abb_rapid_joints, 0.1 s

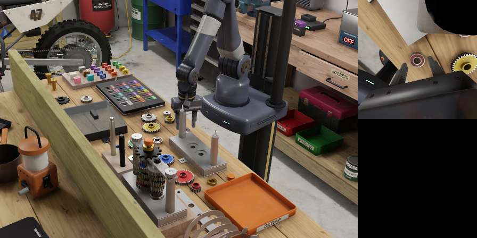R joints -8 27 117 0 36 -57, 370 42 35, 0 0 -100, 91 -42 0, 55. Torso joints 514. Base. Camera 1472 1212 959, -59 -65 -49, -75 66 3
MoveAbsJ [-7.6,27.1,116.7,-0.1,36.5,-57.3], vmax, fine, tool0;
g_MoveTo 55.4;
Set_torso [514.3];
Set_base [0.0,0.0,0.0];

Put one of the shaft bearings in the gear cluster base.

MoveAbsJ [-7.7,29.3,117.1,-0.1,33.7,-57.2], vmax, fine, tool0;
